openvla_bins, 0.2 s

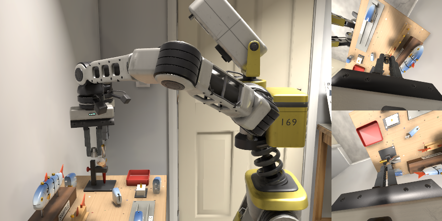R -210 87 1186, 1 98 20, -10 20 -98, 7. L -193 109 923, 1 98 20, -97 6 -24, 17. Base. Camera 1360, -1 -98 -19

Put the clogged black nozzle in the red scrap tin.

155 125 139 128 128 128 0 128 128 128 128 128 128 0 128 128 128
